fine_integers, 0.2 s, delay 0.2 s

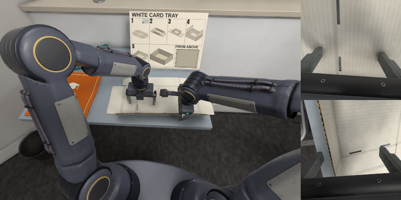R 408 -56 71, 31 6 -95, 93 16 32, 110. L 437 129 15, 1 0 -100, 11 -99 0, 110. Base. Camera 44 13 594, 58 11 -81, 18 -98 0
40827,-5556,7080,18742,22288,3646,11000,43708,12867,1486,-31367,-1733,-151,11000,0,0,0

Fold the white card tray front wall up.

39402,-5871,6240,18231,21674,4696,11000,43552,12877,931,-31375,-1612,-56,11000,0,0,0
